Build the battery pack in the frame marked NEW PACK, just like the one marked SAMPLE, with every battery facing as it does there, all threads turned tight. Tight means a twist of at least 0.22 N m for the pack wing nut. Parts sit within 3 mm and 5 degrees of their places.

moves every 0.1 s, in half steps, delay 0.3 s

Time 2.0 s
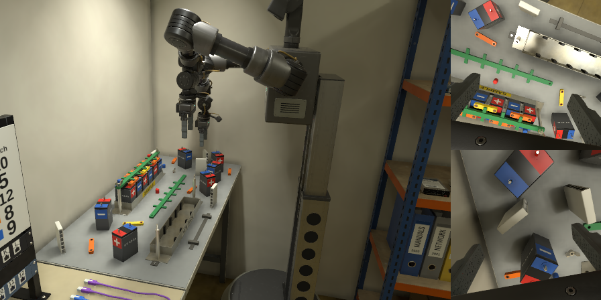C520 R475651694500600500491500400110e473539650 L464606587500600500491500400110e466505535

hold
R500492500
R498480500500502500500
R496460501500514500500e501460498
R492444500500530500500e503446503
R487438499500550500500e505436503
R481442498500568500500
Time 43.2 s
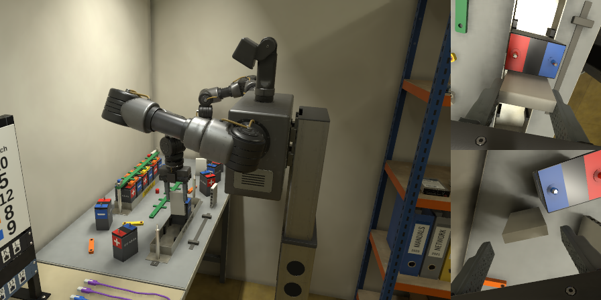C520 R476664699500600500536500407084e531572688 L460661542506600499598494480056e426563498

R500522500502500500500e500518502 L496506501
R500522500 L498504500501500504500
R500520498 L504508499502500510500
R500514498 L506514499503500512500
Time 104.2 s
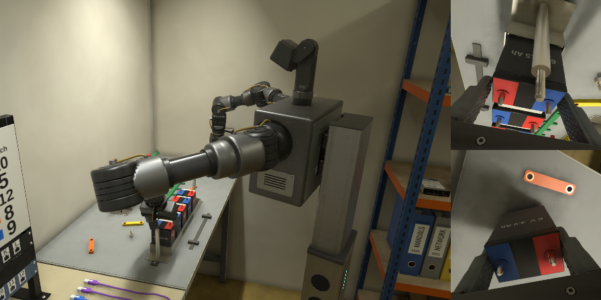C520 R494668686500600500553500415070e547572664 L454663508508590543402500519082e445583418

R478458413500402500500 L504476493483580508500
R479458410500402500500 L504490493482588510500e464468576
R479456410500404500500 L504494491485588514500e467466578
R481456410500404500500e476464477 L502494491487590515500e471460579
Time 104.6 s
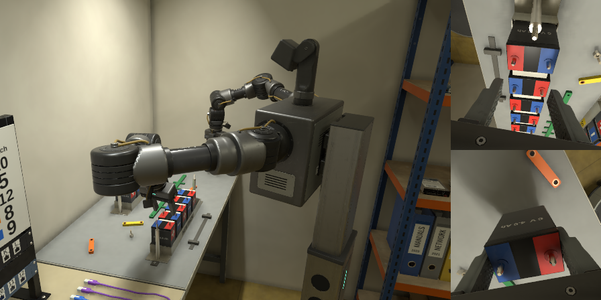C520 R490659670500600500592500460070e546563662 L455650507517592534411499546046e442575425

R479454410500404500500e473464473 L500494492490590519500e477446577
R481458412500404500500e472466469 L498498490492590520500e487438575
R478456413500404500500e469456464 L496494493495590522500e493442565
R480456412500404500500e468456460 L497494495497590521500e495452557
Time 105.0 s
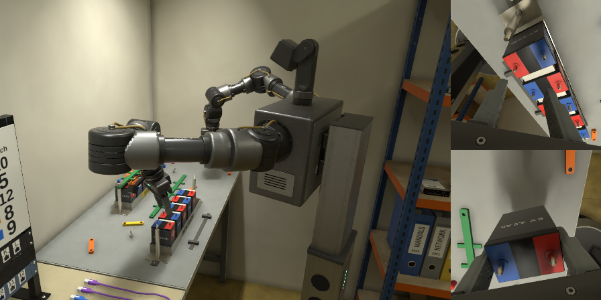C520 R486652653500600500597500523070e542556658 L455649506523597513451500587046e436567439

R479456410500404500500e467456456 L497494495501588520500e499456548
R480456412500406500500e466454452 L497494497505584519500
R481458412500404500500e468454450 L496494499506578517500
R480458412500404500500e469456448 L498496499505560513500
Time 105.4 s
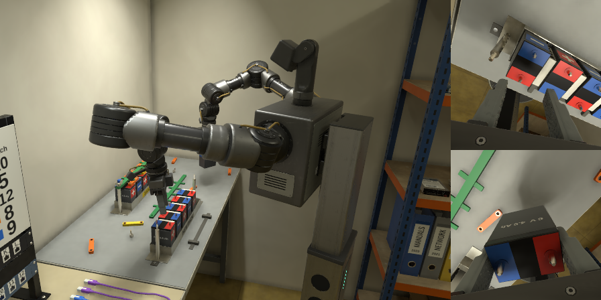C520 R482645637500600500565500576070e536548651 L454648505512599499508500600046e435557450

R480458412500404500500e468456444 L498498499504542509500
R480462412500404500500e467460440 L500498500503522505500
R479470410500404500500e467464438
R481480412500404500500e467472436 L502500500
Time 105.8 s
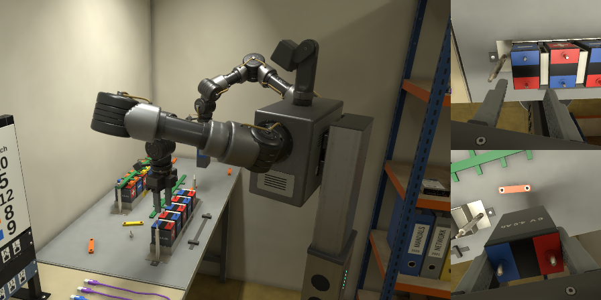C520 R478638621500600500508500600070e529540641 L454647504501600499552500585046e435554452

R480488412500404500500e464478434
R480492412500404500500e466482432
R480494412500404500500e465484430
R481502418498412500500e468490434
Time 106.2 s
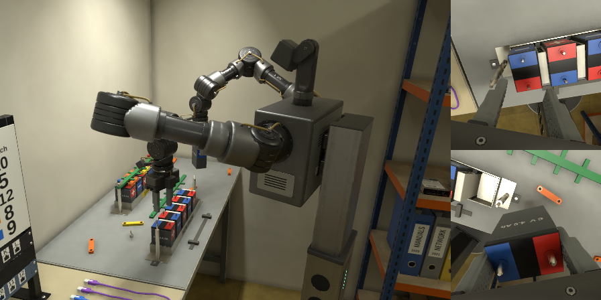C520 R474633604500600500447500585070e523535629 L453647505500600500558500582046e435555452

R486512429500422500500
R489530451500444500500
R493544471500466500500
R498546490
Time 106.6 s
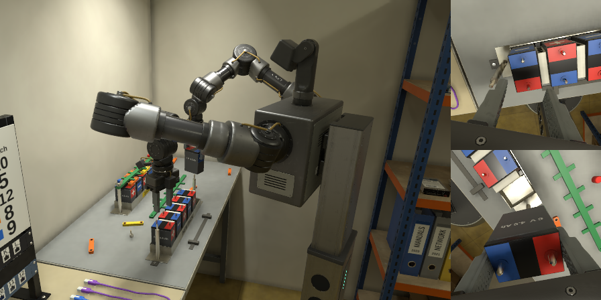C520 R470634588500600500408500540070e517533617 L453647504500600500557500582046e435555452

R501534498500496500500
R502516501
hold
R501496498
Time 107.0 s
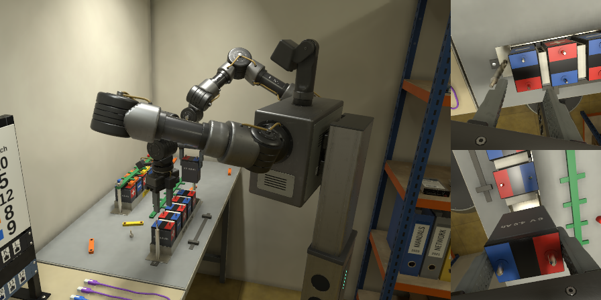C520 R469641583500600500402500520070e513537613 L453647504500600500557500582046e435555452

hold
hold
R502506501
R502522501
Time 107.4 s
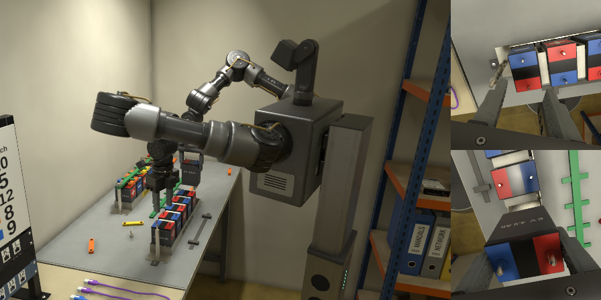C520 R469644583500600500402500520070e512539613 L453647505500600500557500582046e435555452

R502546500
R500564498
R499568496
R501562496e481564508
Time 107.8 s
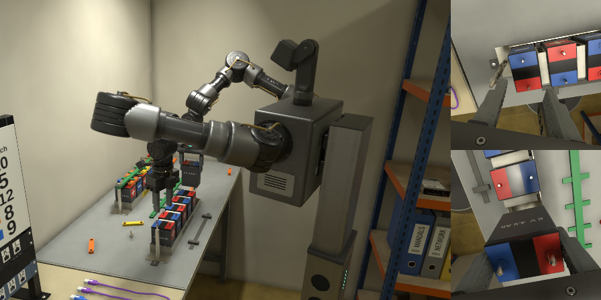C520 R469647583500600500402500520070e510542614 L453647505500600500557500582046e435555452

R501548496e486556509
R503538495e489546507
R500536498e492530500 L502498500
R501538498e492538502
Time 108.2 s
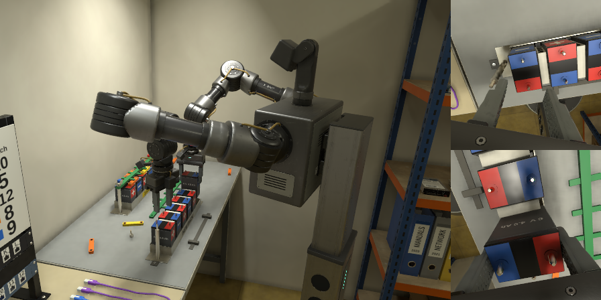C520 R469661582500600500402500520070e507554615 L453647505500600500557500582046e435555452

R502536500e493542506
R500526500
R500514500
R502512500500500500512
